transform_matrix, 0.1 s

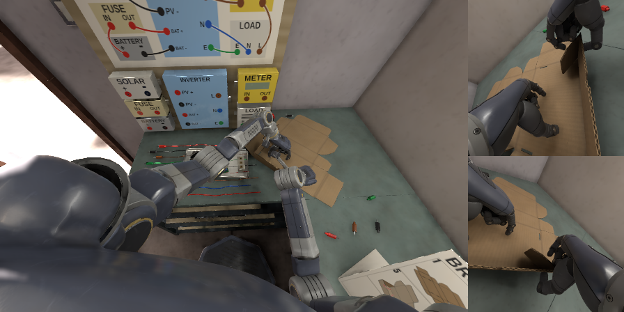R 477 -127 46, 15 -2 -99, 72 -68 12, 21, tips 15 21 107, 17 71 107, 6 45 73, -10 40 64, -21 39 57. L 589 -31 17, -6 -1 -100, -17 99 0, 48, tips 15 -5 125, 15 -91 126, 7 -44 68, -10 -41 61, -21 -40 55. Base. Head 20 55. Camera 97 23 665, 53 20 -82, 35 -94 0
right matrix: 0.675 0.722 0.150 0.477 0.732 -0.681 -0.018 -0.127 0.089 0.122 -0.988 0.046; gripper: 0.021; thumb: 0.015 0.021 0.107; index: 0.017 0.071 0.107; middle: 0.006 0.045 0.073; ring: -0.010 0.040 0.064; little: -0.021 0.039 0.057
left matrix: -0.984 -0.166 -0.056 0.589 -0.166 0.986 -0.010 -0.031 0.057 0.000 -0.998 0.017; gripper: 0.048; thumb: 0.015 -0.005 0.125; index: 0.015 -0.091 0.126; middle: 0.007 -0.044 0.068; ring: -0.010 -0.041 0.061; little: -0.021 -0.040 0.055
base: 0.000 0.000 0.000
head: 0.357 0.968

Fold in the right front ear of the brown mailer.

right matrix: 0.674 0.723 0.150 0.480 0.733 -0.680 -0.018 -0.117 0.089 0.122 -0.988 0.045; gripper: 0.016; thumb: 0.017 0.019 0.107; index: 0.017 0.074 0.108; middle: 0.006 0.044 0.074; ring: -0.010 0.040 0.066; little: -0.021 0.039 0.059
left matrix: -0.984 -0.166 -0.068 0.585 -0.166 0.986 -0.011 -0.027 0.069 0.000 -0.998 0.005; gripper: 0.054; thumb: 0.015 -0.001 0.124; index: 0.015 -0.094 0.126; middle: 0.007 -0.044 0.071; ring: -0.010 -0.041 0.063; little: -0.021 -0.040 0.057
